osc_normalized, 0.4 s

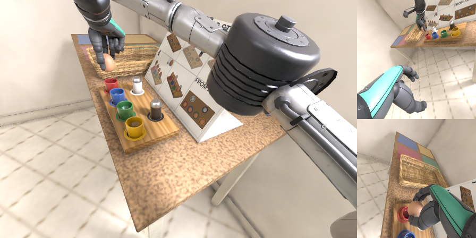R 745 37 925, 1 8 -100, 97 -25 -1, 37, tips 15 19 125, 23 71 125, 6 72 125, -10 43 56, -22 41 51. L 393 368 988, 1 -1 -100, -94 34 -1, 62, tips 15 -8 124, 24 -85 126, 6 -85 125, -10 -41 66, -22 -39 59. Base. Head -18 20. Camera 252 -28 1105, 70 -29 -65, -29 -95 11

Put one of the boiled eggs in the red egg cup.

[0.002, 0.005, -0.140, 0.000, 0.000, 0.000, 0.52, -0.002, -0.014, 0.002, -0.002, 0.008, -0.001, 0.000, 0.010, 0.006, 0.001, -0.001, 0.008, 0.000, 0.000, 0.000, 0.000, 0.000, 0.000, 0.000, 0.000, 0.000, -0.30, 0.000, 0.000, 0.000, 0.000, 0.000, 0.000, 0.000, 0.000, 0.000, 0.000, 0.000, 0.000, 0.000, 0.000, 0.000, 0.000, 0.000, 0.000, 0.000, 0.000]
